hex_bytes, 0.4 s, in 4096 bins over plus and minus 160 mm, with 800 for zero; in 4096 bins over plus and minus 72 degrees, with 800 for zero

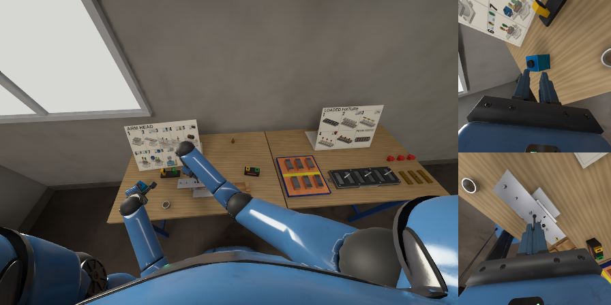R -178 724 391, 1 100 0, 47 0 88, 4. L -459 746 315, -40 71 58, 42 71 -57, 22. Base. Camera 888, 0 80 60, 100 0 0

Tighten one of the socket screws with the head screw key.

7FA80C7B07F88044D7FFF800800800800800800C2C800800800
